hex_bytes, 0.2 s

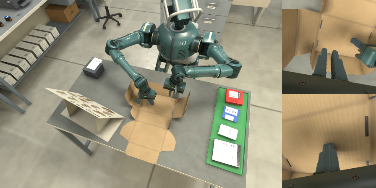R -21 1044 626, 30 95 -11, -89 32 32, 0. L 98 885 579, -10 99 4, -94 -11 32, 10. Base. Camera 1059, -8 83 56, 100 9 0

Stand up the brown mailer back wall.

800800800800800800FEEA5678C86488D7F08128B7800800800
